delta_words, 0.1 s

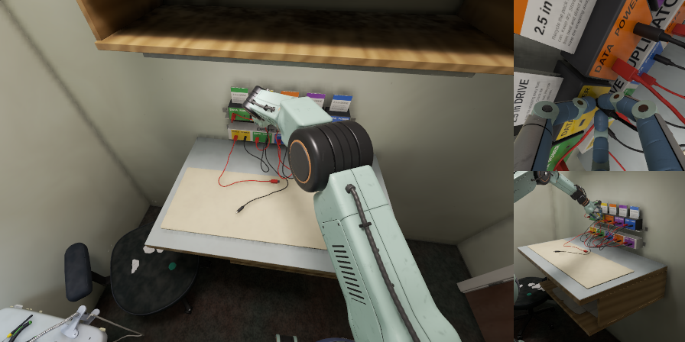R 43 524 724, 16 71 69, -14 70 -70, 8, tips 0 -14 144, 12 0 144, -8 7 144. Base. Head 8 50. Camera 1555, 0 76 65, 100 0 0

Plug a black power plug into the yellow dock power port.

R down 2 away 8 tipaway 0 open 15t500471508i481498489m516490489 B500500500
